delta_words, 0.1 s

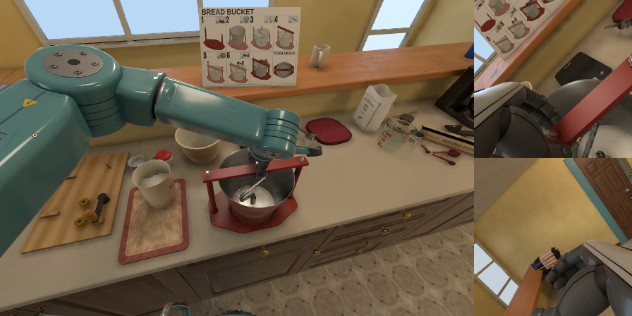R 483 60 355, 8 14 99, 100 0 -8, 40, tips 15 19 124, 21 74 125, 4 74 125. L 55 393 348, -2 100 -1, 21 -1 -98, 26, tips 15 -26 124, 24 -67 125, 7 -67 125. Base. Head 5 46. Camera 590, 0 72 70, 100 0 0

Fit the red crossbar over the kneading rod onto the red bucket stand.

R right 0t500501500i500500500m500500500 L up 1 near 1 close 13t501501500 B500500500
